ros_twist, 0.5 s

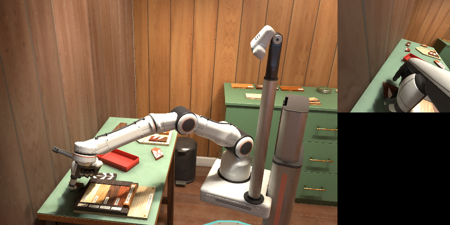R 675 452 45, 36 11 -93, 27 -96 0, 41, tips 22 23 176, 21 110 178, 9 62 105, -14 57 94, -30 55 85. Base. Camera -147 1350 874, 36 -84 -40, -92 -39 1

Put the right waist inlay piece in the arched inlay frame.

twist: {linear: {x: 0.011, y: 0.004, z: -0.042}, angular: {x: 0.00, y: 0.00, z: 0.00}}
gripper: {position: 0.042}
thumb: {thumb_x: 0.000, thumb_y: 0.000, thumb_z: 0.000}
index: {index_x: 0.000, index_y: 0.000, index_z: 0.000}
middle: {middle_x: 0.000, middle_y: 0.000, middle_z: 0.000}
ring: {ring_x: 0.000, ring_y: 0.000, ring_z: 0.000}
little: {little_x: 0.000, little_y: 0.000, little_z: 0.000}
cmd_vel: {linear: {x: 0.000, y: 0.000}, angular: {z: 0.000}}
